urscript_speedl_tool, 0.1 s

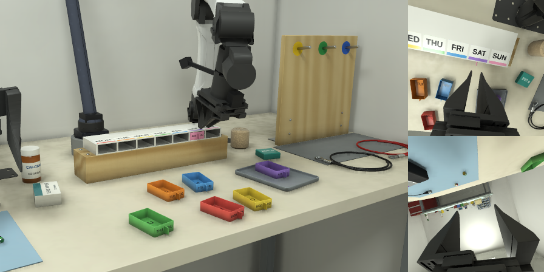R -313 225 668, 57 48 -67, 79 -10 61, 75. L 6 223 1037, -15 96 23, 82 -1 58, 18. Camera 328, 1 24 97, 100 -2 0

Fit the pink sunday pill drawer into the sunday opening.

speedl(in_tool([0.000, 0.000, 0.000, 0.00, 0.00, 0.00]), a=5) # right
rq_move(0) # right
speedl(in_tool([0.007, 0.008, 0.051, -0.01, 0.04, -0.01]), a=5) # left
rq_move(195) # left
